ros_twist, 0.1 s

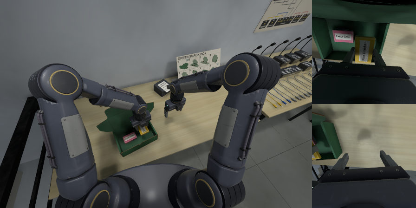R 467 -153 163, 0 0 -100, 40 -92 0, 97. L 403 48 122, 0 1 -100, 39 -92 -1, 54. Base. Head -5 52. Camera 49 -7 797, 61 -5 -79, -9 -100 0

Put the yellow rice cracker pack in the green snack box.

right_twist: {linear: {x: 0.000, y: 0.000, z: 0.000}, angular: {x: 0.00, y: 0.00, z: 0.00}}
right_gripper: {position: 0.097}
left_twist: {linear: {x: 0.000, y: 0.000, z: 0.000}, angular: {x: 0.00, y: 0.00, z: 0.00}}
left_gripper: {position: 0.046}
cmd_vel: {linear: {x: 0.000, y: 0.000}, angular: {z: 0.00}}
head: {pan: 0.00, tilt: 0.00}
